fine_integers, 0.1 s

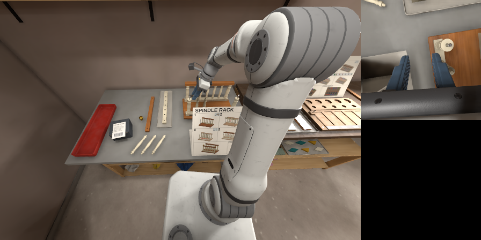R 532 118 259, -1 36 -93, 100 3 0, 32. Base. Camera -2 156 706, 62 5 -79, 8 -100 0
53167,11845,25894,-19825,-20531,-3702,3215,0,0,0

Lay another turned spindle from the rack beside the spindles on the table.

56744,7124,25872,-20453,-17938,-5840,3215,1,1,0
